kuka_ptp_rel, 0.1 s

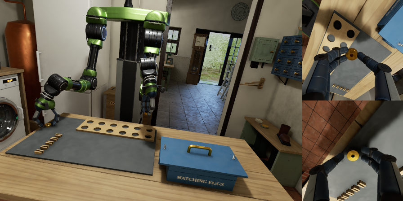R joints -11 14 94 -25 -79 -139, 590 -162 29, -3 2 -100, -86 52 3, 41, tips 0 -29 145, 12 29 147, -12 28 146. L joints 16 6 132 -17 -101 -162, 454 356 176, 0 -1 -100, 74 67 -1, 21, tips 0 19 144, 12 -19 146, -12 -19 146. Torso joints 599. Base. Camera 1208 586 501, -91 -26 -32, -31 94 12

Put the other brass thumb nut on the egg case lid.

R: GRIP(30.6)
R: SET_thumb({thumb_x 0.0, thumb_y -6.5, thumb_z 0.0})
R: SET_index({index_x 0.0, index_y 7.4, index_z 0.1})
R: SET_middle({middle_x 0.0, middle_y 7.8, middle_z 0.1})
L: GRIP(6.0)
